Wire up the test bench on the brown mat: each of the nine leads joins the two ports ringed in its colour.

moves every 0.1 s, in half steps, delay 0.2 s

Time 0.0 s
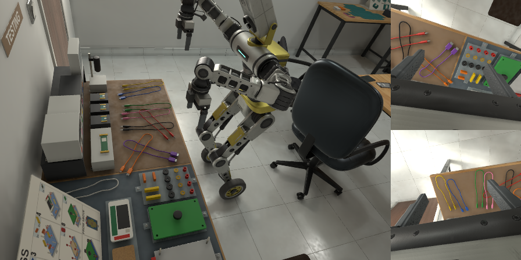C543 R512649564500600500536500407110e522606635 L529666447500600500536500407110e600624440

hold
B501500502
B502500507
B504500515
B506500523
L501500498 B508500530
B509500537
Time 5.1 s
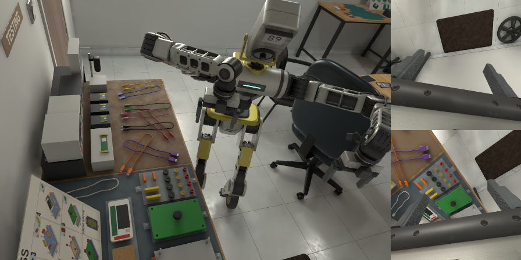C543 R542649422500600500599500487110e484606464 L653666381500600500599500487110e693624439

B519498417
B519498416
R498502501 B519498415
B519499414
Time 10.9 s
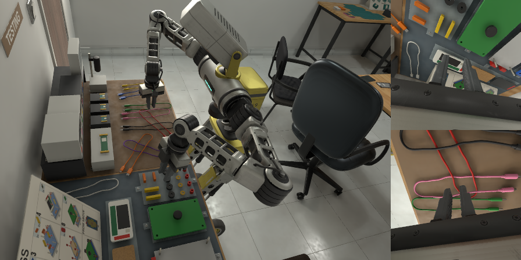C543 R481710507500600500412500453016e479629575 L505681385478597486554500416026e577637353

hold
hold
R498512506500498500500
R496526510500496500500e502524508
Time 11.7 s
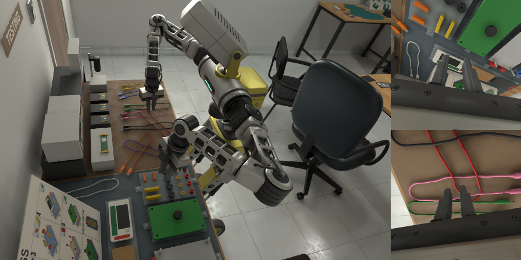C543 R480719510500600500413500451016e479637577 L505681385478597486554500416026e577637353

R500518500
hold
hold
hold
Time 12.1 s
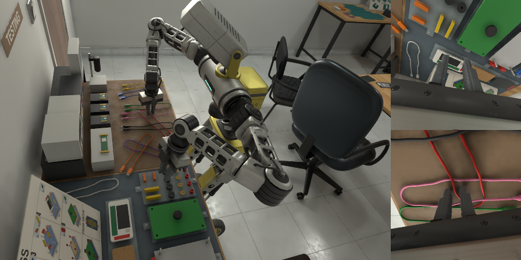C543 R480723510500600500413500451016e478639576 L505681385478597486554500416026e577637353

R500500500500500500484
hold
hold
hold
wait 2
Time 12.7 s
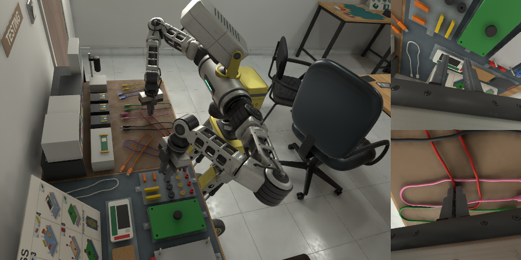C543 R480723510500600500413500451003e478639576 L505681385478597486554500416026e577637353

R502484496
R506468488
R517458465
R526452443500496500500
R511440435498488502500e472460441
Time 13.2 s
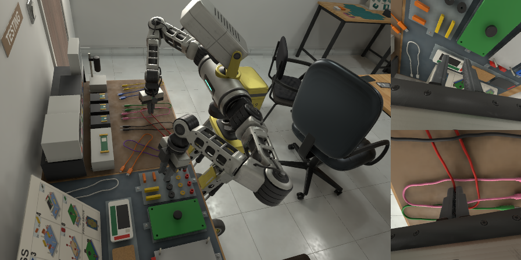C543 R481720509500600500413500451003e478638576 L505681385478597486554500416026e577637353

R490430442498480502500
R476418455496472502500
R477412469496464504500
R495406484494462504500
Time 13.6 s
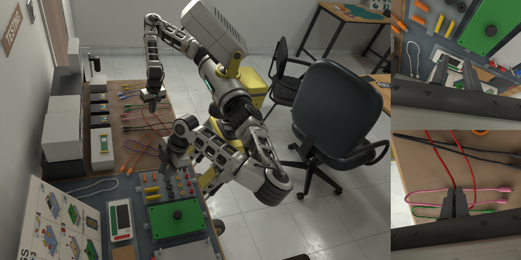C543 R483708497499600499417499444003e473630566 L505681385478597486554500416026e577636353

R514404497494462504500
R524404505496462504500e527462525
R526406507496462504500e529464521
R522408503496462502500e525470517
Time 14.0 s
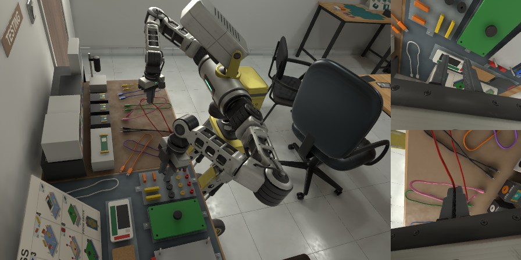C543 R482685493496600494438493422003e478621568 L505681385478597486554500416026e577636353

R516410499494462502500e520476511
R510410494494462502500e516476505
R508410490494464502500e512476498
R506410488496464500500e508476492
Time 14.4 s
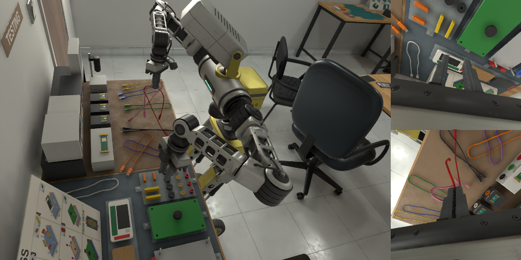C543 R486668494496599490459489409003e482616571 L505681385478597486554500416026e577637353

R506412488494464500500e506478488
R507418480490462500500e501480486
R511428470486462501500
R518456455480466497500
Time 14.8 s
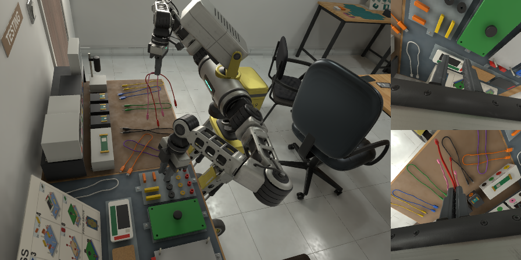C543 R488649492498599485485485402003e484611570 L505681385478597486554500416026e577637353

R524488441476472493500
R527510433472476491500
R529520429470478491500e479520483
R529526431470478491500e479524483
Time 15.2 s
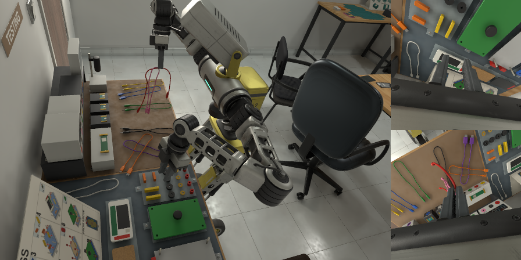C543 R492639481507595470511469405003e480611565 L505681385478597486554500416026e577636353

R528532437474480489500e477530481
R518548459484484491500e478536489
R509564486494488494500e484536499
R500572512504492498500e490534510
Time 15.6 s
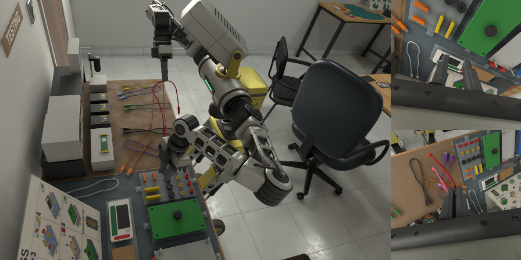C543 R498644468518588455521452415003e477615562 L505681385478597486554500416026e577637353

R493574526510496500500e495532516
R489574534512498500500e499530522
R486572541514500499500e503528526
R480572549514500501500e507530530
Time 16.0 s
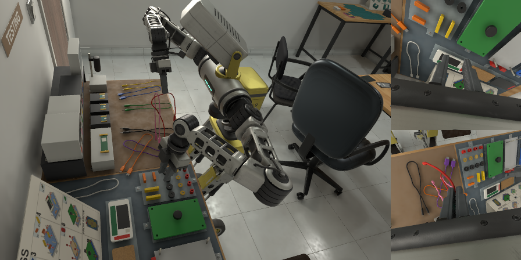C543 R498661469523588458526453416003e474624564 L505681385478597486554500416026e577637353

R474574555516498501500e509532536
R472574561516498499500
R470572563516498499500
R469570565516498501500
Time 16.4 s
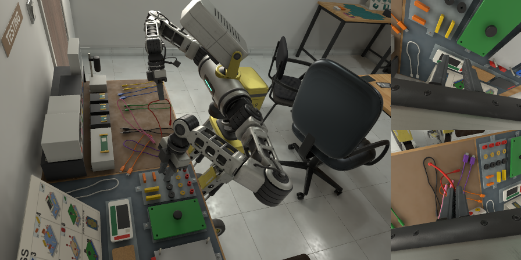C543 R493676480523592467526462412003e476631571 L505681385478597486554500416026e577637353

R471568565516498501500
R477568567516500501500
R485570569516500501500
R497568572514498501500e529518533
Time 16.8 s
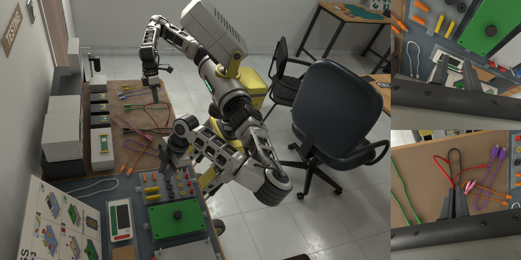C543 R487691494524595478528472408003e481638579 L505681385478597486554500416026e577637353

R505566572514498501500
R513564574514500501500
R519564573514500499500
R518558561512500500500
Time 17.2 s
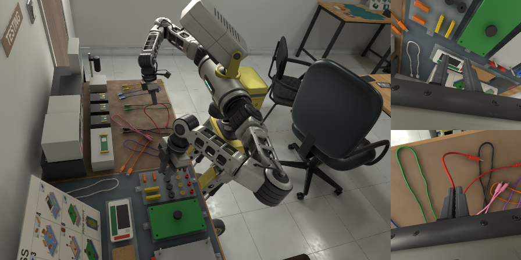C543 R486704507523596487528480406003e486641585 L505681385478597486554500416026e577637353

R512550546510500500500
R505542528
R501534516
R498518506
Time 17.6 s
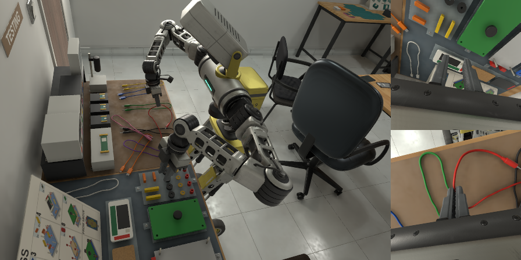C543 R490717520523597495528489405003e492646591 L505681385478597486554500416026e577637353

R498506502
hold
hold
R500500500500500500521
